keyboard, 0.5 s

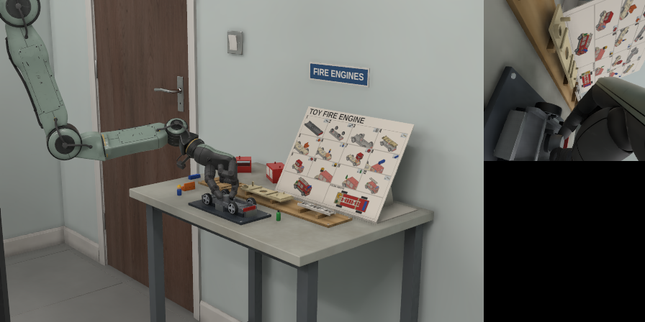R -52 598 2020, 15 63 -76, 98 -2 18, 6, tips 20 39 148, 21 75 150, 8 54 76, -14 51 67. Base. Camera 648, 0 24 97, 100 0 0

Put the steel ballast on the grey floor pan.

> z2 thumb -3 -16 5 index -2 14 4
